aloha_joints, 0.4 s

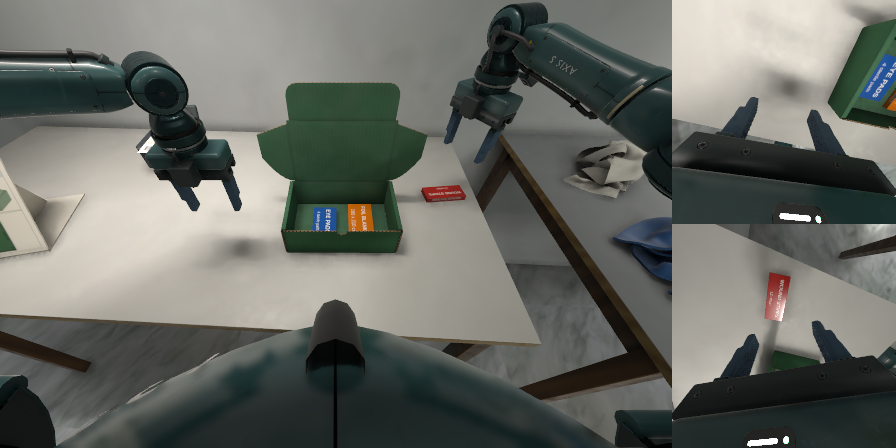R joints 90 33 -79 57 -95 99 -96, 599 -281 162, 0 1 -100, -87 -50 0, 75. L joints 114 48 -117 106 103 -78 53, 452 226 136, 1 0 -100, 0 -100 0, 70. Torso joints 324. Base. Head 0 49. Camera 108 0 469, 66 0 -75, 0 -100 0
[1.994, 0.838, -2.037, 1.843, 1.800, -1.358, 0.920, 0.63, 1.575, 0.582, -1.381, 1.000, -1.663, 1.731, -1.679, 0.69, 0.324, 0.000, 0.000, 0.000, -0.002, 0.851]

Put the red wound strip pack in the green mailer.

[1.994, 0.838, -2.037, 1.843, 1.801, -1.358, 0.919, 0.63, 1.602, 0.304, -1.411, 0.430, -1.716, 1.663, -1.773, 0.69, 0.324, 0.000, 0.000, 0.000, -0.002, 0.850]
